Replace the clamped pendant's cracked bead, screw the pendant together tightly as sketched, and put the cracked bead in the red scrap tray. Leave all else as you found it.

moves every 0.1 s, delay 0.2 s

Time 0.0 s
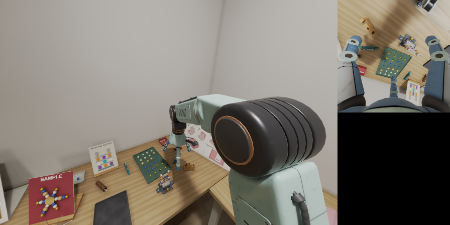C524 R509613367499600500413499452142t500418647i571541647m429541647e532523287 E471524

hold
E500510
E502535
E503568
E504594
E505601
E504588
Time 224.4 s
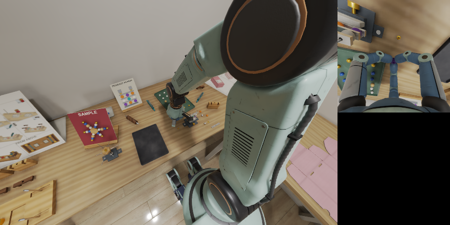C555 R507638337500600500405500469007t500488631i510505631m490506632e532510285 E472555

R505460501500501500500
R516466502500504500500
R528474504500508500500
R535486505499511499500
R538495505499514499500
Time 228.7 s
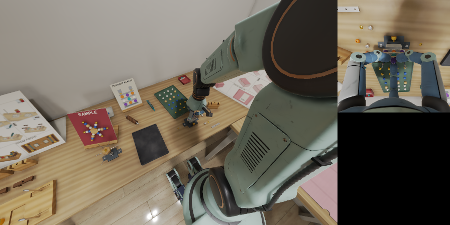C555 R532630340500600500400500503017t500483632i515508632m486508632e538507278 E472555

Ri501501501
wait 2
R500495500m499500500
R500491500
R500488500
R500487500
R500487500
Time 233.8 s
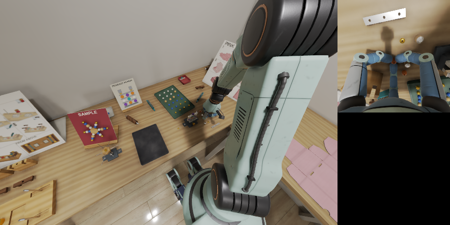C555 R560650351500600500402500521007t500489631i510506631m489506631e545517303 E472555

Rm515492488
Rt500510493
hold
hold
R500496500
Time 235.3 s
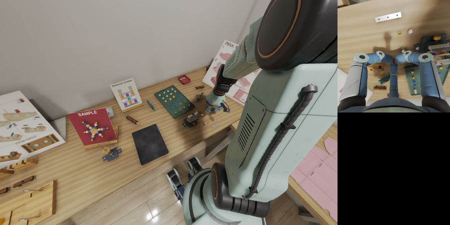C555 R560630351500600500402500521007t500489631i510506631m490506631e543510288 E472555

R476473491500485500500
R468484488499477500500
R465494488499471500500
R468499489499469500500
R474502490500470501500
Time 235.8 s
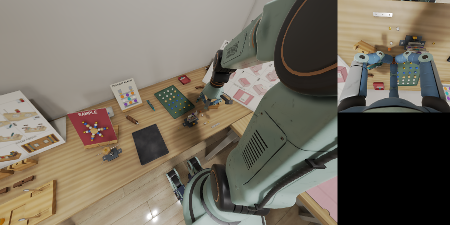C555 R549618347501600500400501494007t500489631i510506631m490506631e540506276 E472555

R481505493500477501500
R488508496500485501500
R494508499499492501500
R498506500
R500503500500500500500
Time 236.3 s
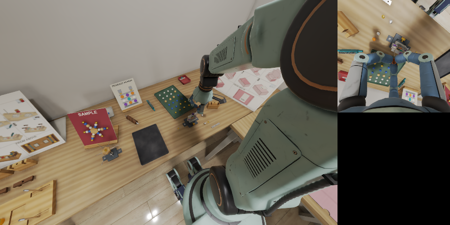C555 R538620343500600500411500453007t500489631i510506631m490506631e539506272 E472555

hold
hold
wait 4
R500501500
R500503500
R500504500
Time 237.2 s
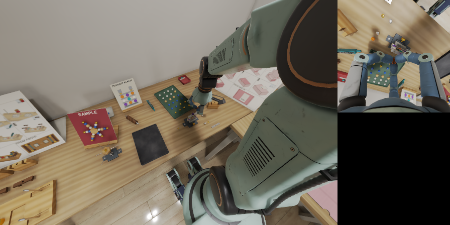C555 R537621343500600500412500453007t500489631i510506631m490506631e539506274 E472555

R500504500
R500504500
R500504500
R500505500
R500507500
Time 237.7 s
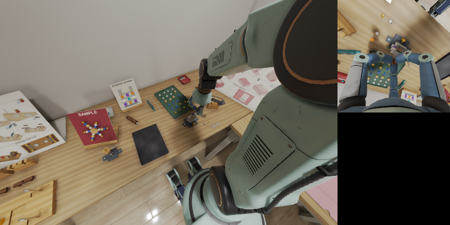C555 R537623343500600500412500453007t500489631i510506631m490506631e539506275 E472555

R500510500
R500513500
R500512500
R500509500
R500505500
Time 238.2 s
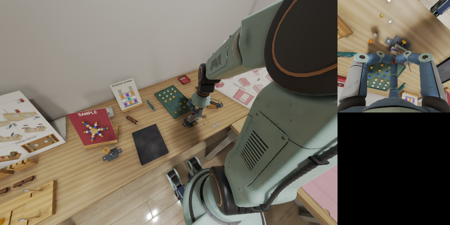C555 R537629343500600500412500453007t500489631i510506631m490506631e539507279 E472555

hold
Rt500510494m515491487
hold
hold
Rt500505496i492495494m508495494
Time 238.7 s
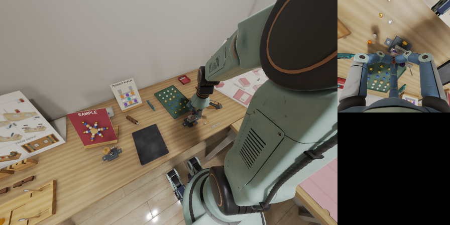C555 R537630343500600500412500453007t500489631i510506631m490506631e539507280 E472555

Rt500500499i499500500m501500500
Rt500498500i502501500m499501500
Rt500496500i503502500m497502500
Ri503502499
hold
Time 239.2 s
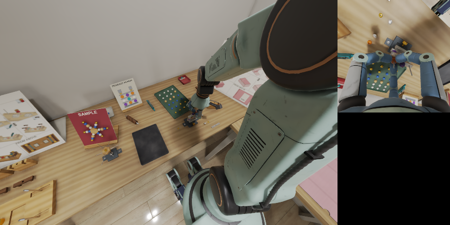C555 R537630343500600500412500453012t500486632i512507632m488507632e539507280 E472555

Rt500498500i502501500
Ri501501501m499501501
Rt500498501i501501501m499501501
hold
Rm499501501
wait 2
R500496500
R500491500
R500488500
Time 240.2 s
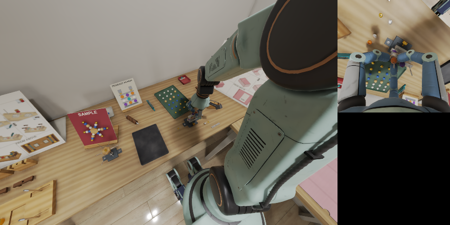C555 R537630343500600500412500453019t500482633i515509632m485509633e539507279 E472555

R500488500
R500487500
R500487501500501500500
R504487505500506500500
R508488509500513500500
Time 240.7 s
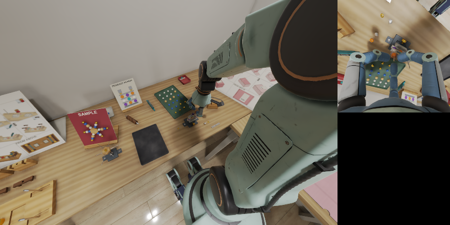C555 R537623343500600500412500453019t500482633i515509632m485509633e539506274 E472555

R512493515500526500500
R515498518500538500500
R516501520500545500500
R516502519500545500500
R515506518500541500500
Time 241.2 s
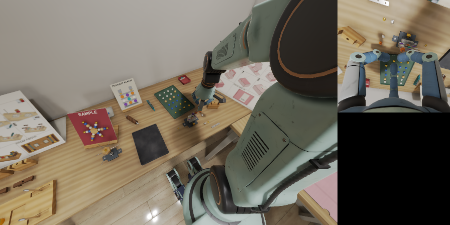C555 R543619350500600500400500497019t500482633i515509632m485509633e539507279 E472555

R513513516501535499500
R509523512501521499500
R506532506
R503536502
R501535500
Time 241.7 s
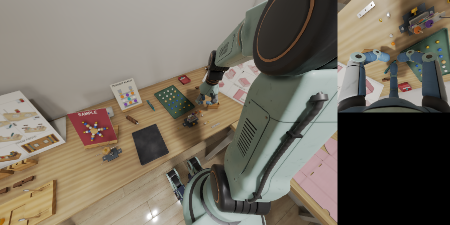C555 R550627358500600500415500553019t500482633i515509632m485509633e541511291 E472555

R499529500
R499524500
R500518500
R500511500
R500505500
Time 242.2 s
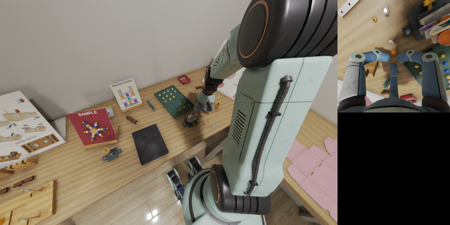C555 R550643359500600500415500553019t500482633i515509632m485509633e542516301 E472555

hold
hold
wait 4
R500503500
R500506500
R500508500
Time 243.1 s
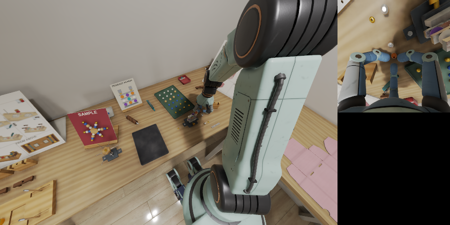C555 R550646359500600500415500553019t500482633i515509632m485509633e542517302 E472555

R499508500
R499507500
R500506500
hold
hold
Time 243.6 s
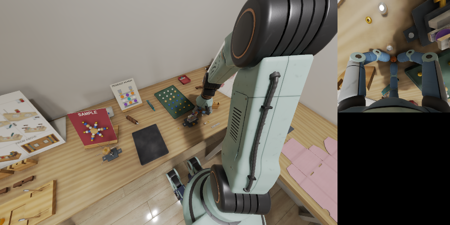C555 R550650359500600500415500553019t500482633i515509632m485509633e542519305 E472555

R500500500t500505500i496498501m505497500
hold
Rt500505500i496497500
Rt500504500i495497500m505497500
Rt500502498i496498497m504498497
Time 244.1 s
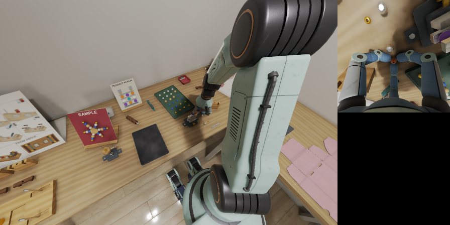C555 R550650359500600500415500553012t500486633i512508633m488507633e542519305 E472555

Rt500506495i490494492m510494492
Rt500511491i485491486m516491485
Rt500512491i484490486m516490485
Rt500511492
Ri485491488m515491488
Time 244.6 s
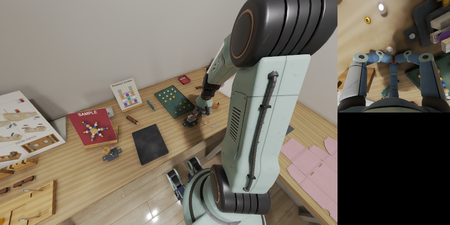C555 R550650359500600500415500553007t500488631i510506631m491505632e542519305 E472555

hold
hold
R500496500
R500492500
R500490500
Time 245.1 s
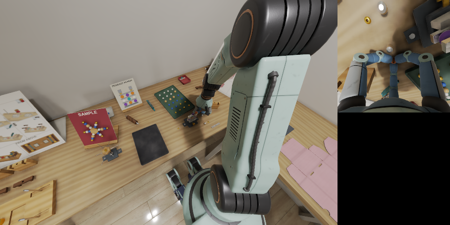C555 R550650358500600500415500553007t500488631i510506631m491505631e542518305 E472555

R500488500
R500483500
R500478500
R500469500
R500461500
